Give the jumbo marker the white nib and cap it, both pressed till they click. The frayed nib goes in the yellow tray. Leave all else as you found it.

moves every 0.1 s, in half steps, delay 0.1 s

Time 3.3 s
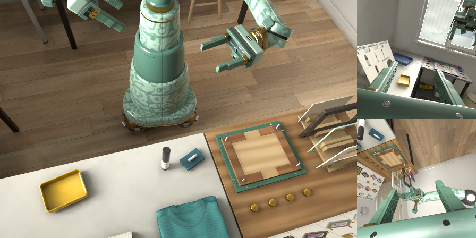C560 R473617390570571512484500599070e391585442 L528631373411500455455500589070e557617467

L502498499500498500500
R501500502
L501500502
B501500500
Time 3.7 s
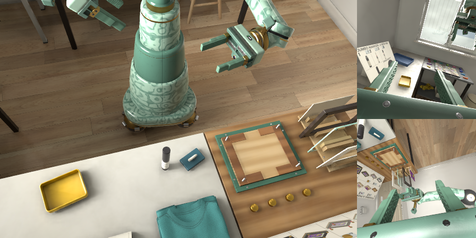C560 R474616390570571511484500599070e391585442 L528631373411500454454500589070e557617467

B503500500
B505500500
B508500500
B511500501
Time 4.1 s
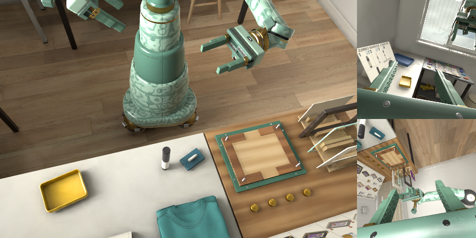C560 R474616388570571511484500599070e392585439 L528631371411500454454500589070e558617465

B514500501
B517499501
B519499501
B521500501
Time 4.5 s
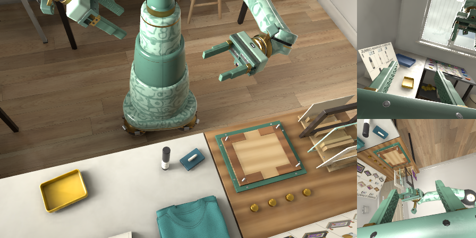C560 R475616381570571512483500599070e393585432 L529631364411500454454500589070e558617458

B522500500
B524499501
B526499501
B527499501
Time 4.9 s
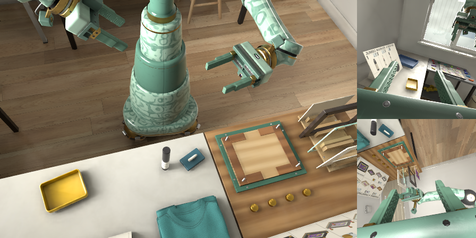C560 R476616371570571512483500599070e394585422 L531631354412500453453500588070e560617448

B527500501
B528500501
B528499501
B528499501
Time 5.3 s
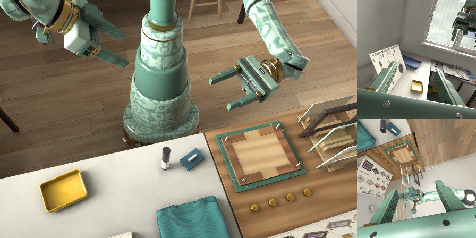C560 R478616359570571512483500599070e395585410 L533631343412500453453500588070e561617437

B527500501
B526500501
B526499501
B525499501
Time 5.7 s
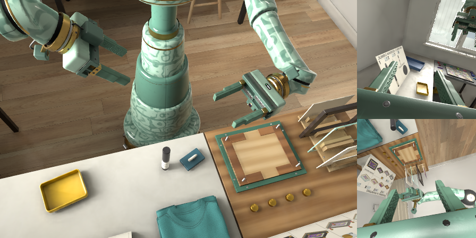C560 R480616347570571512483500598070e397585398 L534631331412500453453500588070e563617425

B522500501
B520500501
B519499501
B517499501
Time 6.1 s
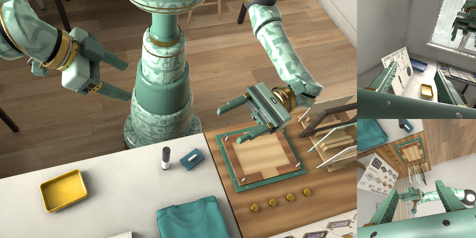C560 R481616338570571513482500598070e398585389 L536631322412500453453500588070e564617417

B514500501
B511500500
B508500500
B506500500
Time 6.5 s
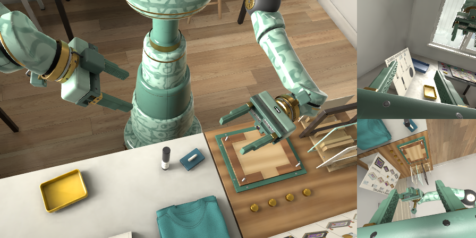C560 R482617333570571513482500598070e399585384 L537631317412500453453500588070e565617412

hold
hold
hold
hold
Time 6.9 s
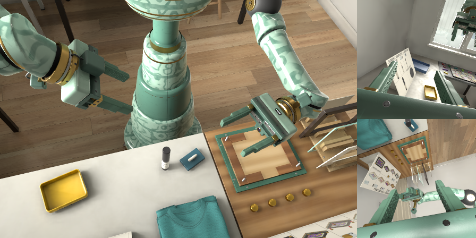C560 R482616333570571513482500598070e399585383 L537631317412500452452500588070e565617411

R501502502 L501502502
R500510500e500508500 L500510500e507512501
R500520500e499520498 L500520500e510526504
R500530500e497530499 L501532502e510538504
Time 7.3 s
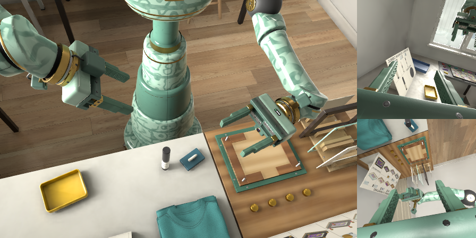C560 R482619333570571513482500598070e399587383 L537634317412500453453500588070e566619411

R500538500e497536499 L501538502e510542503
R500546500e497540499 L500546500e510542503
R501552502e498544501 L500552500e511542500
R501550502e498544501 L500550500e509544501
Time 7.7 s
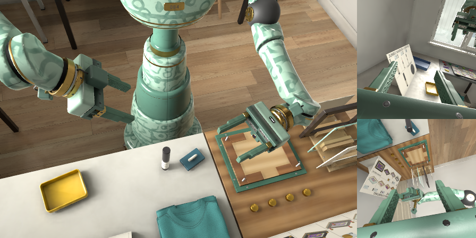C560 R482629333570571513482500598070e399595383 L537644317412500452452500588070e568628412

R501544502e499542498 L501544502e505546502
R500540500e499540498 L501540502e503546503
R498540501e497542499 L500540500e505544502
R498538501e497542499 L500540500e505546502
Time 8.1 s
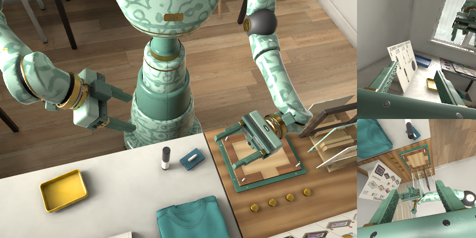C560 R482638333570571513482500598070e398604382 L537653317412500452452500588070e569638412

R501540502e497542497 L501542502e505548502
R501544502e499542496 L501544502e505548502
R500542500e499542496 L500540500e505548502
R500540500e499542496 L500540500e505548502
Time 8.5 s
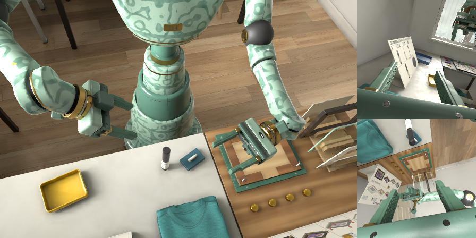C560 R482648333570571513482500598070e398613382 L537662317412500453453500588070e570648413

R500542500e499544496 L501544502e505548502
R501544502e497544497 L501544502e505548502
R501544502e497544497 L500542500e507548501
R500542500e497544497 L500540500e507548501
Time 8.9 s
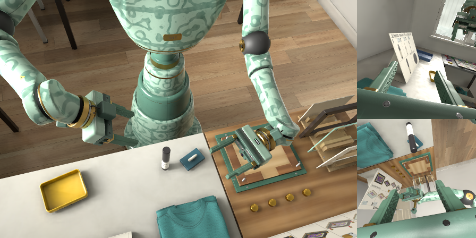C560 R482657333570571513482500598070e397623381 L537672317412500453453500588070e572659413

R500538500e497542497 L500540500e506548504
R500540500e497542497 L501542502e508548503
R499542503e497542497 L501542502e508548503
R499542503e497542497 L500540500e508548503
